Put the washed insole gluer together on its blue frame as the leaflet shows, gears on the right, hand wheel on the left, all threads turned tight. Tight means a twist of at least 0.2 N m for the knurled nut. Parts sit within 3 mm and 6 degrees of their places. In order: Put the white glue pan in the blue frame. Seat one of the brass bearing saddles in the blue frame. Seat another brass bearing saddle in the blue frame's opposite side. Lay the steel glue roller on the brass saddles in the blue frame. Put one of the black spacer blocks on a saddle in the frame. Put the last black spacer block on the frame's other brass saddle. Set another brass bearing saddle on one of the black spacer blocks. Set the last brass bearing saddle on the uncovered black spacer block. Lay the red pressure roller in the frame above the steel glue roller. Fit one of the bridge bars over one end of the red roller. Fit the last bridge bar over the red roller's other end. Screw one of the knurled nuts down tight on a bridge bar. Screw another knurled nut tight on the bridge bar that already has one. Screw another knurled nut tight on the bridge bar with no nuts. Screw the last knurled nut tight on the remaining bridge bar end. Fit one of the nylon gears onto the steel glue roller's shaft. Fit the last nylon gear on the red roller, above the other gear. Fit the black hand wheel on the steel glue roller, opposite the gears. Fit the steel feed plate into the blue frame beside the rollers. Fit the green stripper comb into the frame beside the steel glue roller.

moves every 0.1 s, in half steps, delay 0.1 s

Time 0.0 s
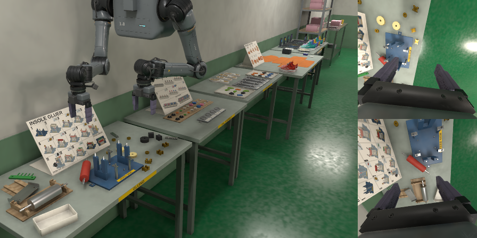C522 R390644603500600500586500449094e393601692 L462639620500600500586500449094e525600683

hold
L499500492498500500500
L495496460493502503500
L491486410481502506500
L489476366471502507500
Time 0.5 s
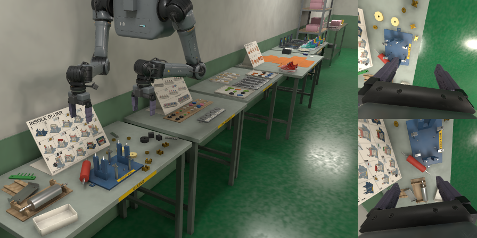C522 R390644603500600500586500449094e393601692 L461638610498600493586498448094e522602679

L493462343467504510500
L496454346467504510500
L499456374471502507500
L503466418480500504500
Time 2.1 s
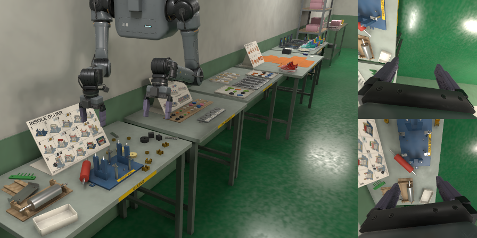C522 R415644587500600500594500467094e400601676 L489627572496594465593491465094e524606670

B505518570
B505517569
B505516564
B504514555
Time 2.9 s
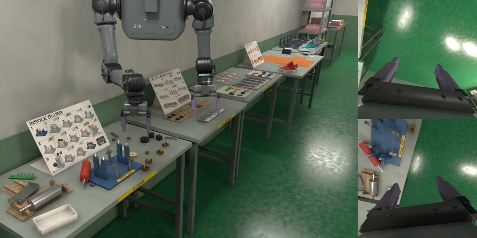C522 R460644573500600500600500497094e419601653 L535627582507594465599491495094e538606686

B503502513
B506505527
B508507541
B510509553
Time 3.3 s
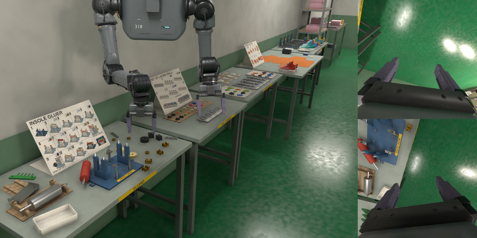C522 R468644571500600500600500503094e421601650 L543627584509594466600490501094e539606687

B511511562
B512512568
B513513571
B513512570
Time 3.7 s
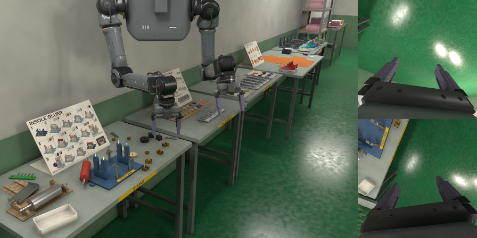C522 R500644568500600500597500525094e438601634 L570627598517594469597491523094e543606698

B512512567
B510511560
B509509551
B507506539
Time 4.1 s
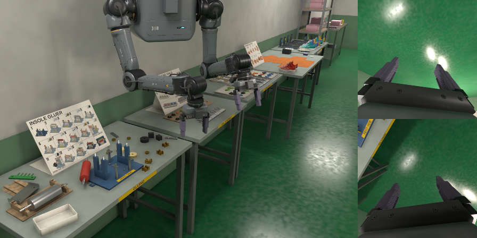C522 R527644572500600500590500543094e454601624 L590627614522594472591491541094e545606707

B505504526
B502502512
hold
hold
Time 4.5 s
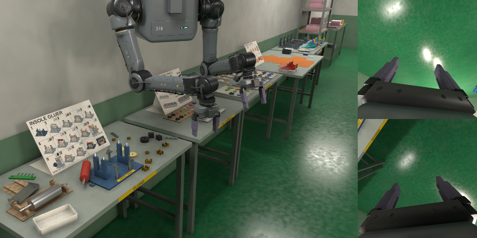C522 R533644573500600500588500547094e458601622 L595627618523594474589491545094e545606710

hold
hold
hold
R500502500 L500502500
R500514500e500514500 L500514500e500514500
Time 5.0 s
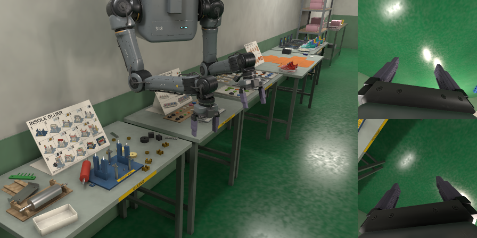C522 R533644573500600500588500547094e458601622 L594627618524594474589490545094e545606710

R500530500e500532500 L500530500e500532500
R498544500e500542500 L500544500e500542500
R500550500e500542500 L500550500e498542502
R500550500e500542500 L500550500e499540504
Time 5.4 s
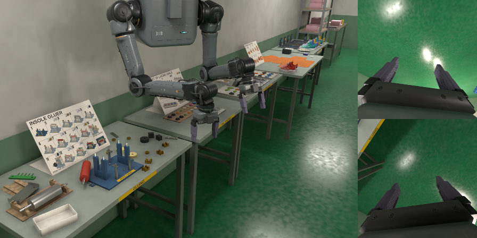C522 R533653573500600500588500547094e458609622 L595636618524594474589490545094e545614710

R500542500e500540500 L500542500e500540502
R500536500e500540500 L500536500e500540500
R500526500e502540498 L500526500e501540496
hold
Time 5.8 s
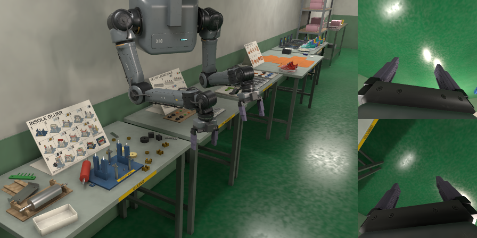C522 R533662573500600500588500547094e458618622 L594644618524594474589490545094e545623710

hold
hold
hold
hold
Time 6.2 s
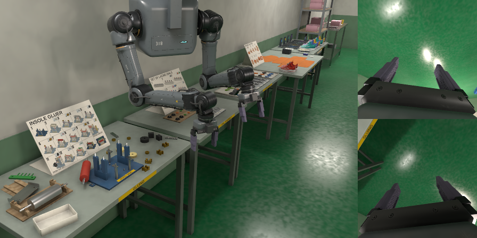C522 R533662573500600500588500547094e458619622 L595644618524594474589491545094e545623710

R482498493498504500500
R463496485498510502500
R432506474498516502500
R412520466497522505500
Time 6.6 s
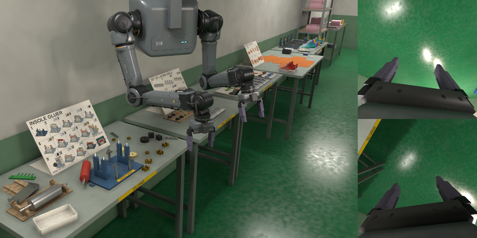C522 R525662570499600499591501541094e452620622 L595644618524594474589490545094e545623710

R400528464495526505500
R401526462494524503500
R401528462494524503500
R401528462493526505500
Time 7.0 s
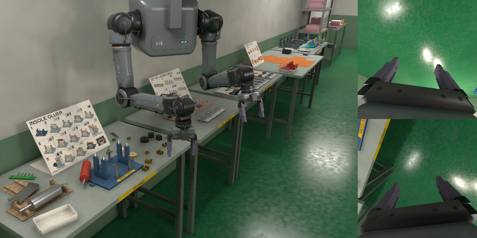C522 R505667563496600496597505525094e442622624 L594644618523594474589491545094e545623710

R401530462493524505500
R401530462494524503500
R402530464494524503500
R402528464493524503500
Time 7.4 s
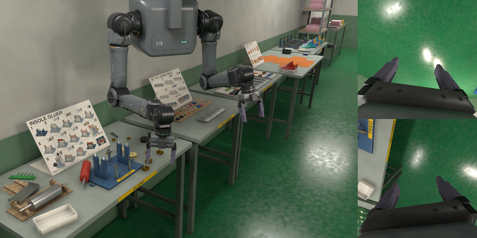C522 R483674554492599493600508505094e430623626 L595644618523594474589491545094e545623710

R403528461493526503500
R403530461493524503500
R403530461493524503500
R402530464493524503500
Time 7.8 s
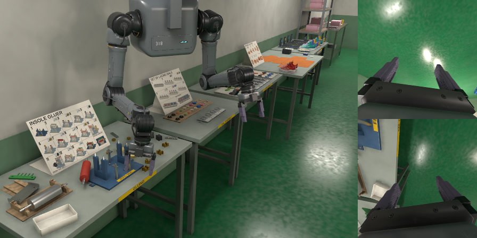C522 R459681545488599489598511483094e423623630 L595644618523594474589491545094e545623710

R401528462490524502500
R401530462490524502500
R402530464490524502500
R404528463490524502500
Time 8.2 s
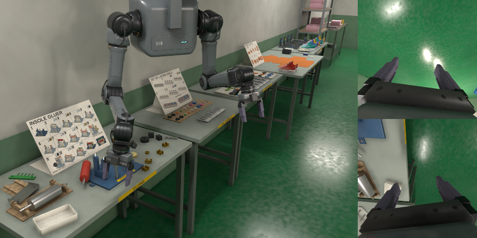C522 R436688536484598485593510465094e422623631 L595644618524594474589491545094e545623710

R404530463492524501500
R403530461490524502500
R405530461490524502500
R403530461490524500500
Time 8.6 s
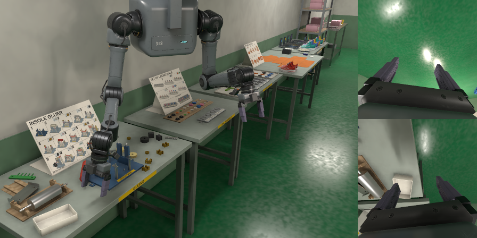C522 R414695528480596482585508447094e423622626 L595644618524594474589490545094e545623710

R403530461490522500500
R405530461490522500500
R405532461488524500500
R412532464490522500500
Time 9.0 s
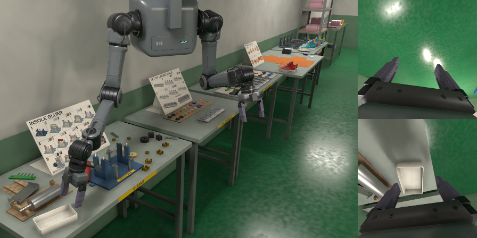C522 R395701521477595479575504434094e423621618 L595644618524594474589490545094e545623710

R434530474492516500500
R462524483494508501500
R484514493498504500500
R493504497
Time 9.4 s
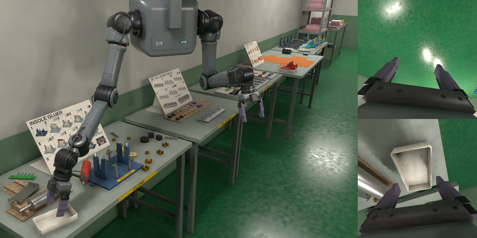C522 R383707516475594477568500427094e420616607 L595644618524594474589490545094e545623710

hold
hold
hold
R502516498500502500500
R502532498
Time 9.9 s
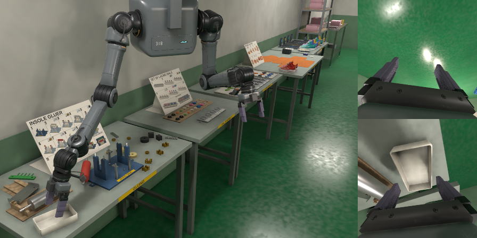C522 R382708516475594477568500426094e419615605 L595644618524594474589490545094e545623710

R502538498498502502500
R500536500
R500532500500500500500
R498522500
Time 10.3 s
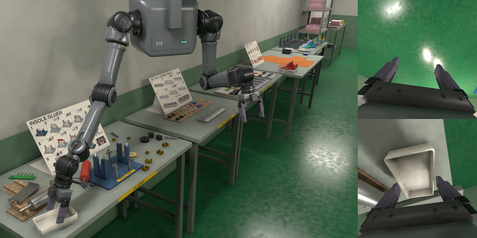C522 R383716515474594477567500425094e419611597 L595644618524594474589490545094e545623710

R500510500
hold
hold
R500500500500500500484
